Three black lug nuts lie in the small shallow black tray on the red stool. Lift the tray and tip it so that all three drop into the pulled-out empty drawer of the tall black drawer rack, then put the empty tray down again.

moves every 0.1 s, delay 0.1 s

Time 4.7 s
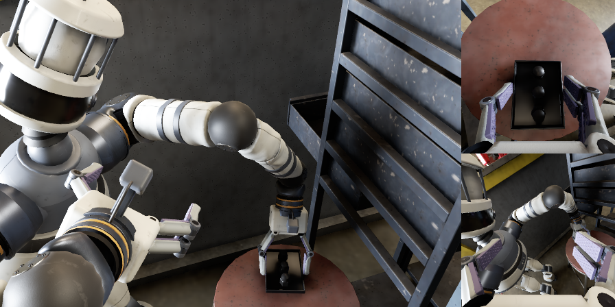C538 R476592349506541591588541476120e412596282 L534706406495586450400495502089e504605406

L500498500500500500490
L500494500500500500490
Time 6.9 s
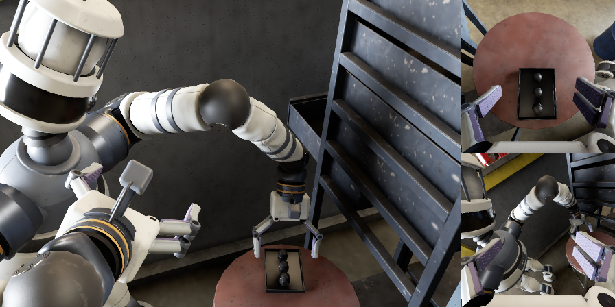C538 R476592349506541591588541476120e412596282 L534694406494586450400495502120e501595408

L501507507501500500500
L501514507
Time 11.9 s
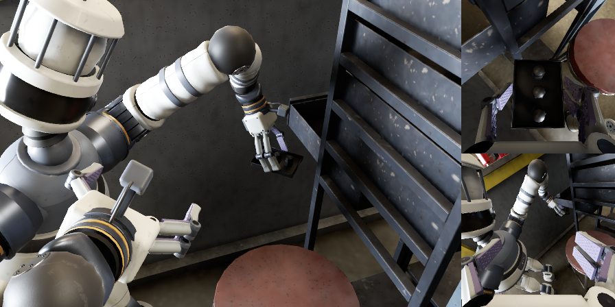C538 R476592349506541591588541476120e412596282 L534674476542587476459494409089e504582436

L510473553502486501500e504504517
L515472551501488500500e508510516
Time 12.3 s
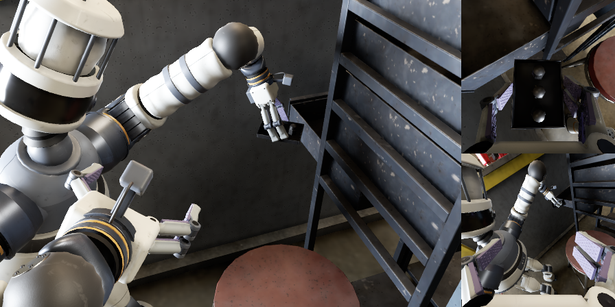C538 R476592349506541591588541476120e412596282 L539663497544588484477494403089e505583444

L532479539500498497500e502507531
L532485532500501496500e502510531
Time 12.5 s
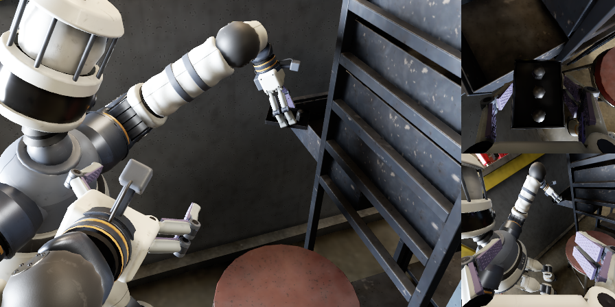C538 R476592349507541591588541475120e412596282 L546658508545588485480494402089e506586453

L527490522500502495500
L518494513501502496500
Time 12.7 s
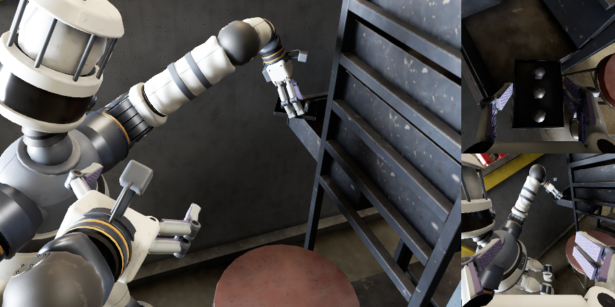C538 R476592349507541591588541475120e412596282 L551656512547587484478494403089e507587457

L509496505
hold
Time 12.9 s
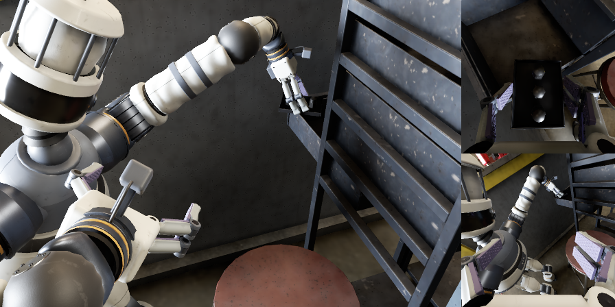C538 R476592349507541591588541475120e412596282 L554655514549586484477495403089e507589461

L501499500
hold
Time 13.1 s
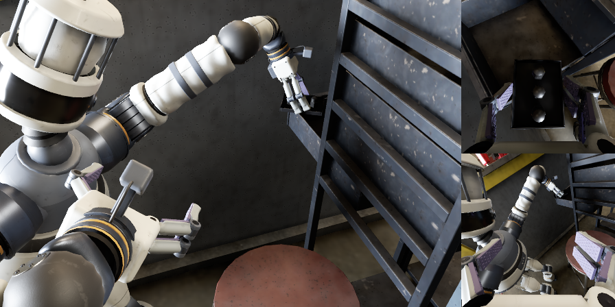C538 R476592349506541591588541476120e412596282 L554655514549586485477496403089e507589461

hold
L502500501501503501500
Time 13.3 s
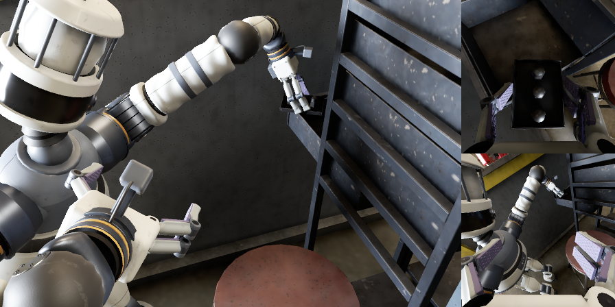C538 R476592349506541591588541476120e412596282 L555655515549586484477496403089e506589461

L505500503503505501500
L510501506506509503500
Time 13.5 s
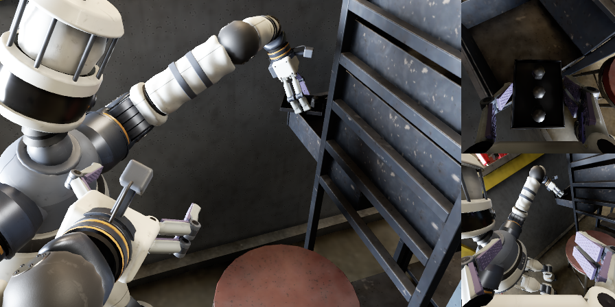C538 R476592349506541591588541476120e412596282 L555655515548586484474496403089e507589461

L514501509508513504500
L517501510510515504500
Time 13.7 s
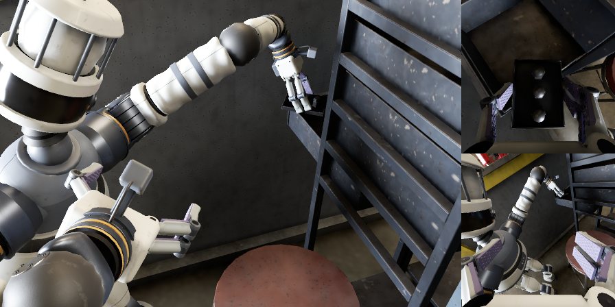C538 R476592349507541591588541476120e412596282 L557655516544588485468500405089e507590463

L517501510511516503500
L517501510512516502500
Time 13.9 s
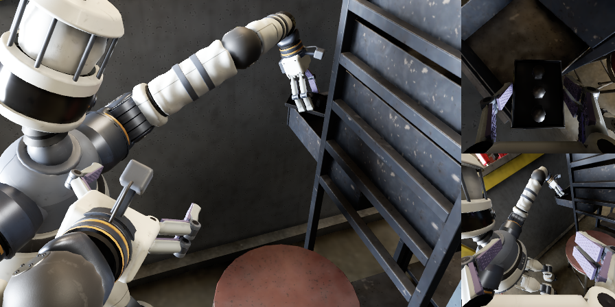C538 R476592349507541591588541475120e412596282 L562656519539591487454507411089e508595467

L517502510512516501500
L517502509513516501500
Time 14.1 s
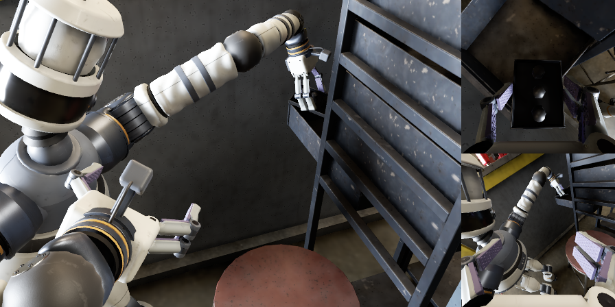C538 R476592349507541591588541475120e412596282 L564656520537592489447512416089e509597468

L516502509513516501500
L516501508513516500500
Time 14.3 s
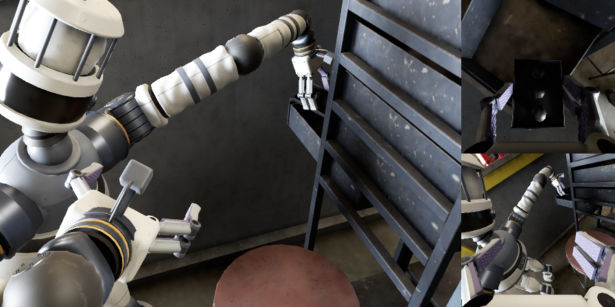C538 R476592350507541591588541475120e412596282 L568656522534594494437518425089e509600470

L516501508513516499500
L516501508513516498500
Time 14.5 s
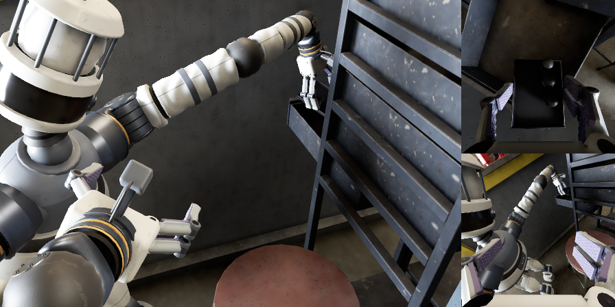C538 R476592349507541591588541475120e412596282 L571657524534594498429524434089e510602472

L515501507513515497500
L515502507513515497500
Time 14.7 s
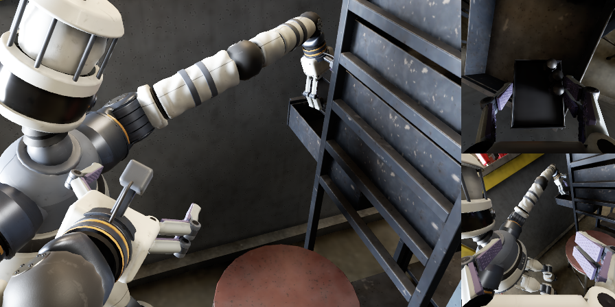C538 R476592349507541591588541475120e412596282 L574657526535594503422531446089e510604473

L516502506513515496500e504508494
L515502506513515496500
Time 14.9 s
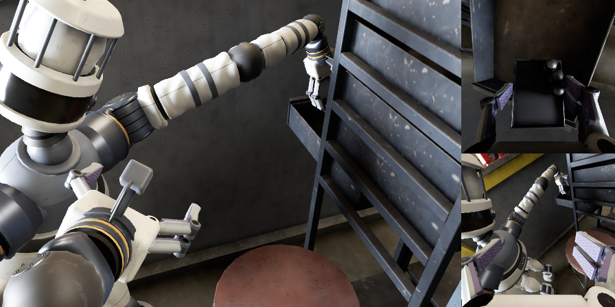C538 R476592349507541591588541475120e412596282 L578658527538592509417539461089e511606472

L515501506514515495500
L514501505513514494500
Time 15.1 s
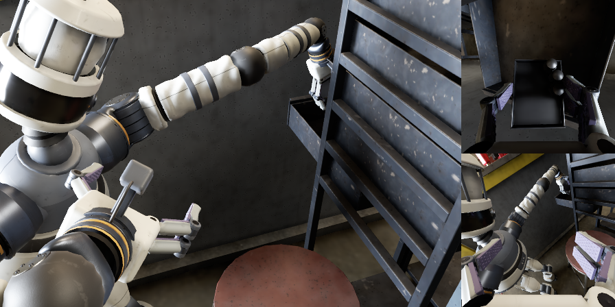C538 R476592349506541591588541475120e412596282 L581658528541590512415543470089e511607471

L514502504513514493500
L514502504513514492500
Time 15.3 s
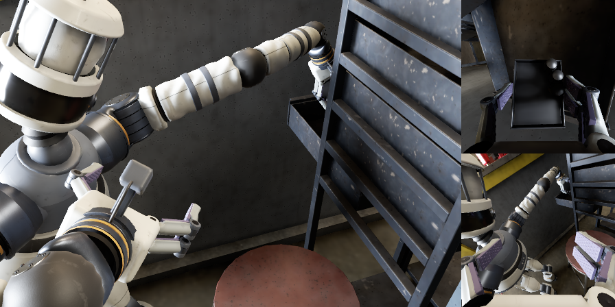C538 R476592349506541591588541475120e412596282 L585659529548586517415551487089e512607469

L514502503513513492500
L513501502513513491500
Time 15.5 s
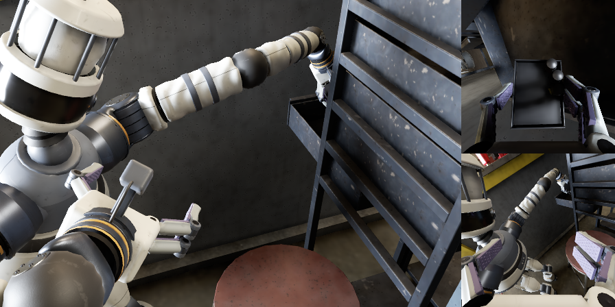C538 R476592349506541591588541475120e412596282 L588660530555581520417556501089e513607467

L513501502512513490500
L513501501512512489500
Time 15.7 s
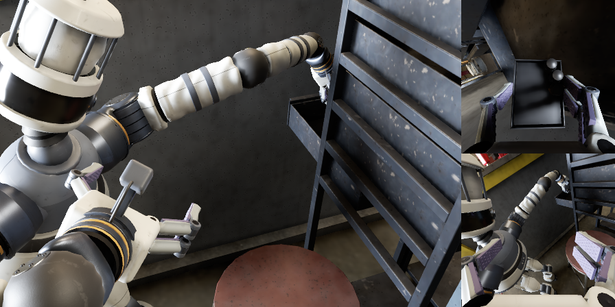C538 R476592349506541591588541476120e412596282 L590660531562575521422561514089e513606466

L513502501512512489500
L514502499511512488500e498499506
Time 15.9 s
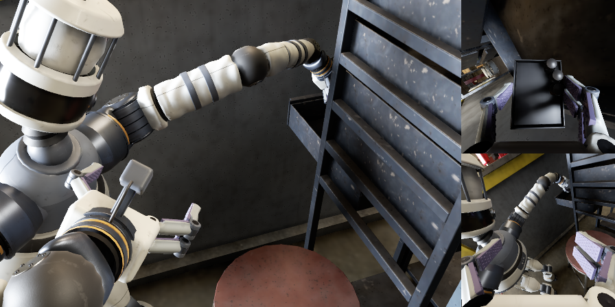C538 R476592350506541591588541476120e412596282 L593660531568570522427564523089e512605467

L513502499511511488500e498501508
L514502497511511487500e498503510
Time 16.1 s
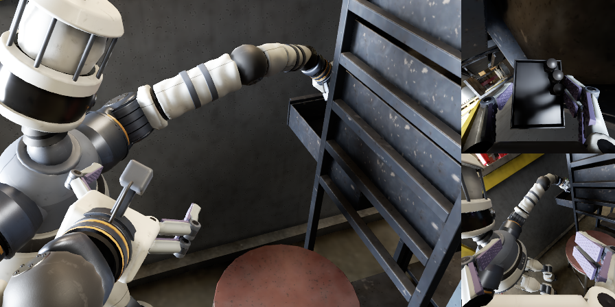C538 R476592349506541591588541476120e412596282 L596661531575562521435568534089e512605468

L513502496510511486500e499508510
L514501495510511485500
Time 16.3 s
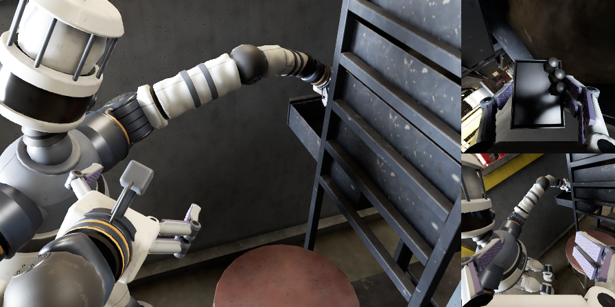C538 R476592349506541591588541476120e412596282 L598662530582553520444570544089e512605470

L513502495509509484500
L512501494508508485500
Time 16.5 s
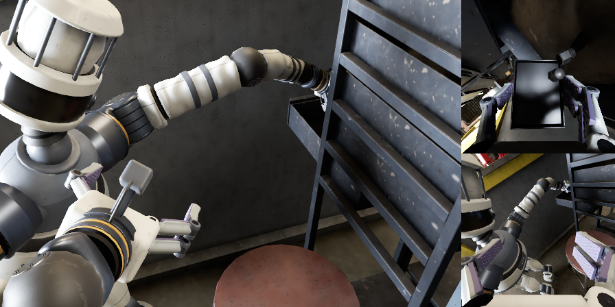C538 R476592349507541591588541475120e412595282 L602662529590540516458572555089e512610472

L510501494507507487500
L507500495505505490500
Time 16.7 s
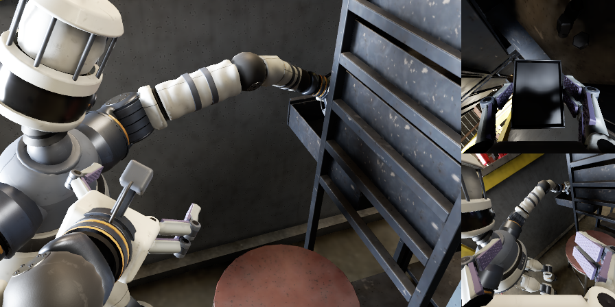C538 R476592349507541591588541475120e412595282 L604662528593533514465573559089e512612473

L504500497503502494500
L502499498501501497500
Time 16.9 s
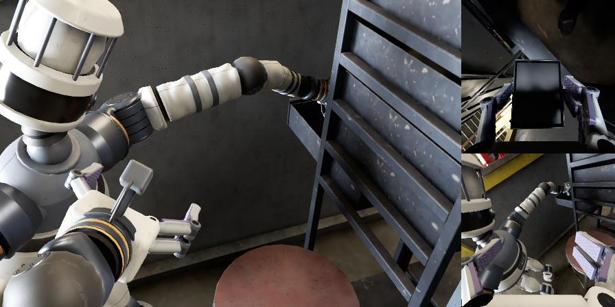C538 R476592349507541591588541475120e412595282 L605662527596526513472573563089e512615474

L501500499
hold
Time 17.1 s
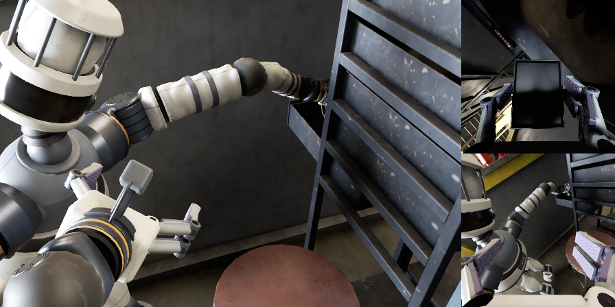C538 R476592349506541591588541476120e412595282 L605662527596525512473573563089e512616474

hold
hold
L500499500499499502500
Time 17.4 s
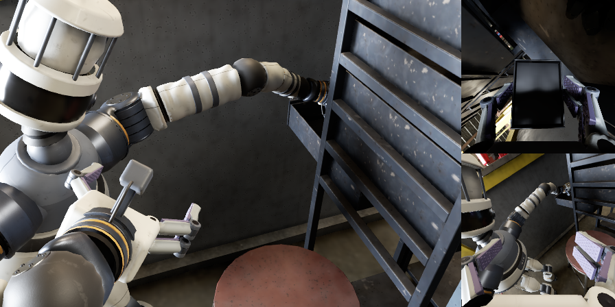C538 R476592349506541591588541476120e412595282 L605663527596525512473573563089e512616474

L499499499496498504500
L498498499492496507500
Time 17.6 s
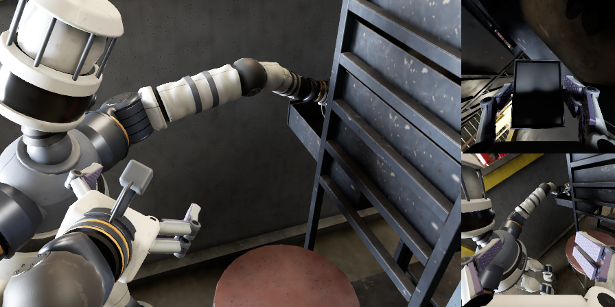C538 R476592349506541591588541476120e412595282 L605663527596526512472573563089e512616474

L496497499489494509500
L494495500487492510500
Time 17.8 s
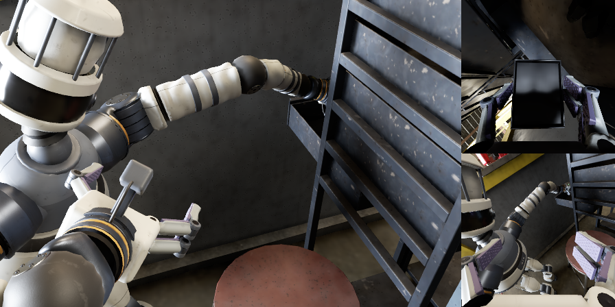C538 R476592349506541591588541476120e412595282 L605662527594533514466575556089e512611473

L492495500486491510500
L490495501486490509500
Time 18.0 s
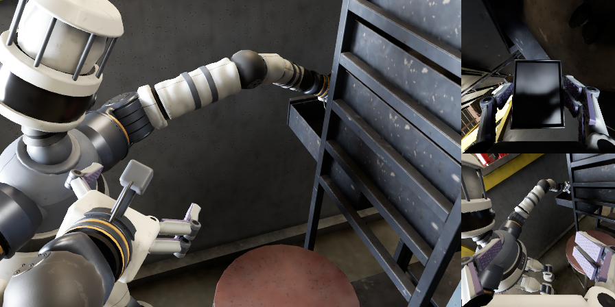C538 R476592349506541591588541476120e412595282 L604661527591539515459577549089e511609473

L489494501486489508500
L487493502486488507500
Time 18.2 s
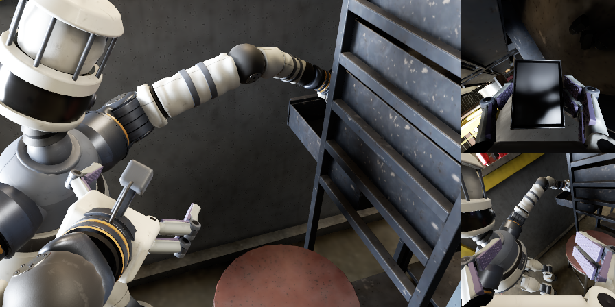C538 R476592349506541591588541476120e412595282 L602660527587546517451578538089e511605472

L485493501486488507500
L483493501486487506500e498486487
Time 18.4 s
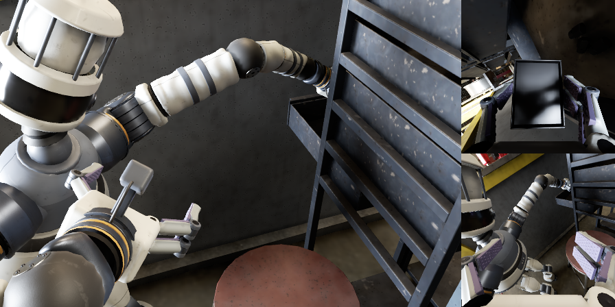C538 R476592349506541591588541476120e412595282 L599659527583552519444579525089e510601470

L481493501486486505500
L480493501487485504500
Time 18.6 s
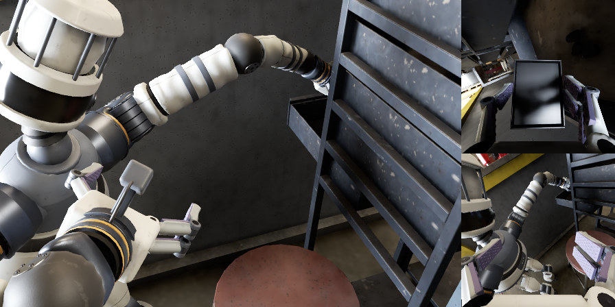C538 R476592349506541591588541476120e412596282 L596657527579558521439578512089e509598468

L479492501488485504500
L478493500488484504500
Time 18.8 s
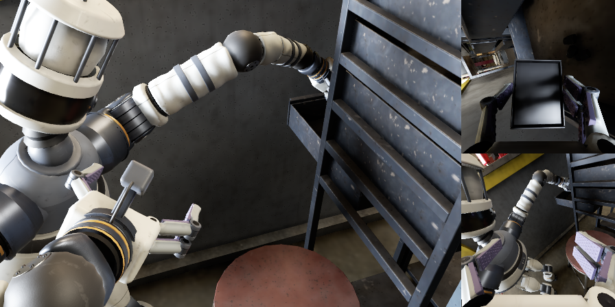C538 R476592349506541591588541476120e412596282 L591656528575562523436577498089e509595466

L477493499488484503500
L476494498489484503500
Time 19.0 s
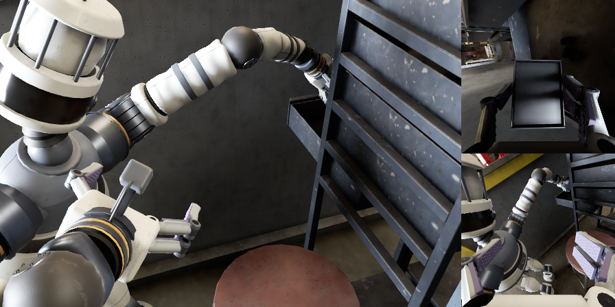C538 R476592349506541591588541476120e412596282 L587654528570566526435575485089e508592463

L475494497489483503500
L474495496489483503500
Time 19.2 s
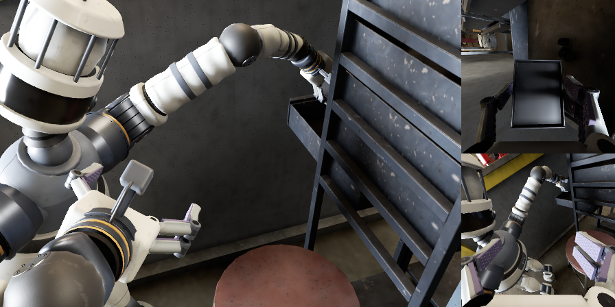C538 R476592349506541591588541476120e412596282 L580653527565570529437571468089e507588458

L474496495489483502500
L474498493489483502500
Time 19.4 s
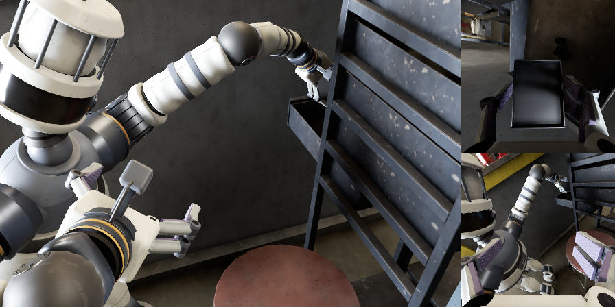C538 R476592349506541591588541476120e412596282 L576652527561573531440568459089e507587456

L474499491490483502500
L473500489490483502500e501498477
